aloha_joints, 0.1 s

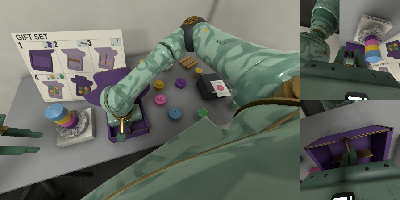R joints 87 22 -109 121 96 -91 146, 327 -58 28, 3 -1 -100, 26 96 0, 2. L joints 64 64 -56 125 134 -97 -21, 357 192 174, -14 -49 -86, 96 -28 1, 30. Torso joints 346. Base. Camera 122 -36 518, 45 -28 -85, -53 -85 0
[1.110, 1.119, -0.973, 2.183, 2.330, -1.698, -0.361, 0.27, 1.515, 0.385, -1.897, 2.108, 1.675, -1.597, 2.540, 0.02, 0.346, 0.000, 0.000, 0.000]

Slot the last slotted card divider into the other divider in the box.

[1.109, 1.120, -0.973, 2.183, 2.330, -1.698, -0.362, 0.27, 1.515, 0.382, -1.897, 2.108, 1.674, -1.597, 2.543, 0.18, 0.346, 0.000, 0.000, 0.000]
